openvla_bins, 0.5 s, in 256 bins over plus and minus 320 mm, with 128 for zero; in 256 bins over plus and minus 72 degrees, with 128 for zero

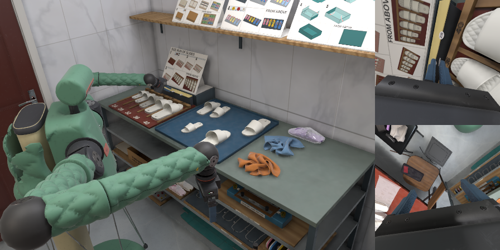R 68 275 1070, 7 87 49, -23 -46 86, 110. L -137 -265 2345, 62 24 75, -39 92 3, 10. Base. Camera 1043, -8 -87 -49

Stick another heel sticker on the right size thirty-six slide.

128 128 128 128 128 128 255 83 147 107 115 122 141 23 128 128 128
